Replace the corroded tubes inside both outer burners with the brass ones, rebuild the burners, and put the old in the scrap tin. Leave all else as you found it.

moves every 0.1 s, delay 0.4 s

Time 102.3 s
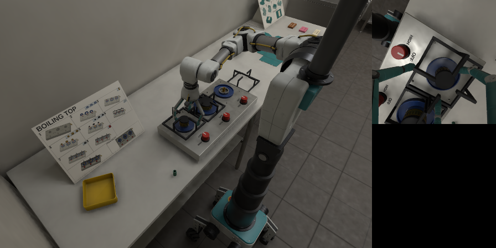C547 R505702449500600501424499565102t500447699i544539701m454539702e570631512

R500504499
R500504498
R500503498
hold
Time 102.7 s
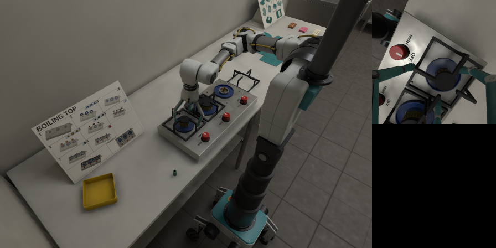C547 R504704449500600501424499565102t500447699i544539701m454539702e570632512

R500501498t500517499i490488500m509489500
Rt500500501i500500501m500500501
R500499499500500500500t500499500i501500500m499500500
Rt500499500i502500500m498500500
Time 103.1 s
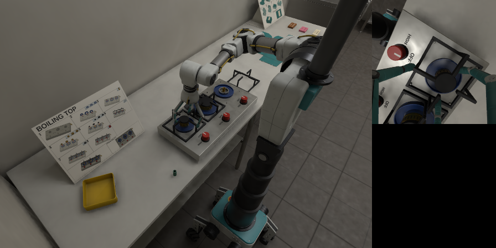C547 R504706449500600501424499565102t500447699i544539701m454539702e570633512

Rt500499500i502500500m498500500
Rt500498500i503501500m497501500
Rt500488500i513501499m485503499
Rt500480500i521501499m477504498
Rt500479500i523502499m475505498
Rt500483500i519503499m480506498
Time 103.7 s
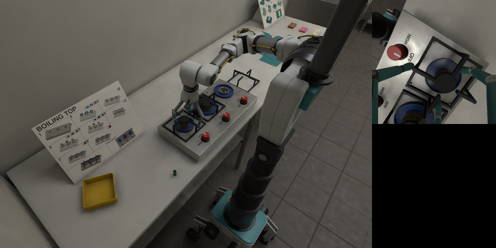C547 R504706449500600501424499565108t500443699i545541701m452540703e570633512

R500499498i510502499m489503498
Ri503500499m496500499
Ri499499499m501498499
Ri499499500m503498500
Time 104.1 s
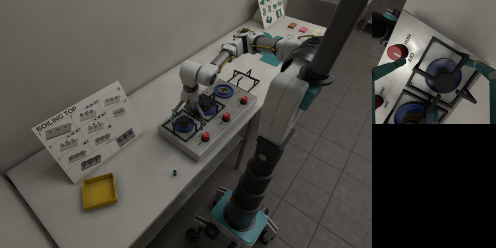C547 R504706449500600501424499565152t500421699i569543701m426545701e570633512

Rm503498500
Rm503498500
Rm503498500
Rm503498500
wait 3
R500499498
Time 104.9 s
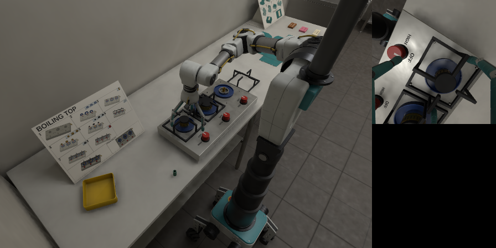C547 R504706449500600501424499565159t500414699i574543700m425543700e570633511

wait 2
R500487498
R501475500t500504501i498499500m502499500
R501462511t500509501i494496500m507496500
R503459525t500512500i490494500m510494500
R504464542t500510500i491494500m510494500
R506474555t500510500i490494500m510494500
R506484564t500511500i490494500m510494500
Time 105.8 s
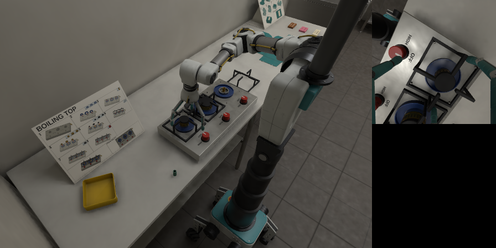C547 R504703449499600501424499565157t500415699i574543700m427542700e570632512

R507492568t500511500i490494500m510494500
R506497569t500511500i490494500m510494500e541488515
R506500569t500511500i490494500m510494500
R506502569t500511500i490494500m510494500
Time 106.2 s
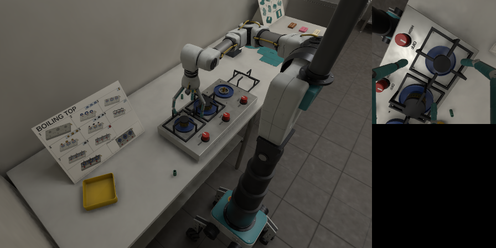C547 R505692460499600501424499565129t500429700i562536700m439535700e576625517

R507503569t500502500i497498500m503498500
R507504570t500512498i485492498m515492498
R507505570500501500500t500503500i497498500m503499500
R506505570t500509499i489494499m511494499
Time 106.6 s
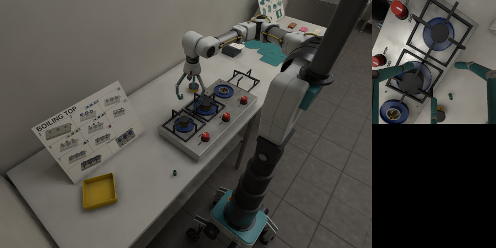C547 R507690479500600501424499565103t500442700i551529700m450528700e589621522

R506506569t500497501i504502501m495503501
R507510568e512497502
R507515566
R506525562501500500500t500499500
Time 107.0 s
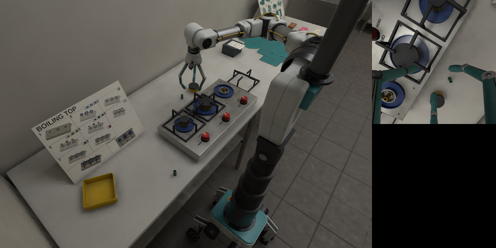C547 R509692504500600500424500565072t500456699i537521699m464521699e599620524

R505535555
R504546543
R503552530
R503549517
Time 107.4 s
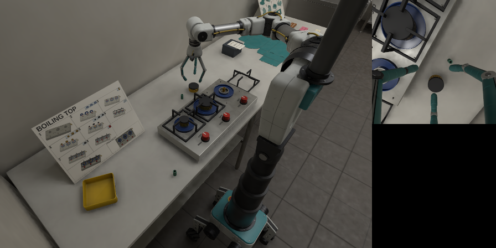C547 R511695526500600500424500565080t500453700i540523700m460523700e603619525

R502541508
R501526502
hold
hold
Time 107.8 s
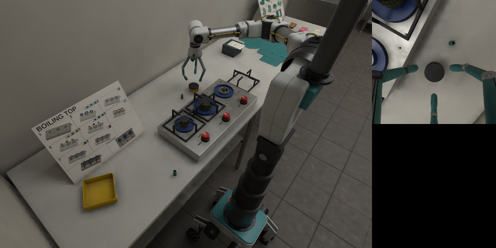C547 R513708542500600500424501565080t500453700i540523700m460523700e602624524

hold
hold
hold
R500505498e497500500
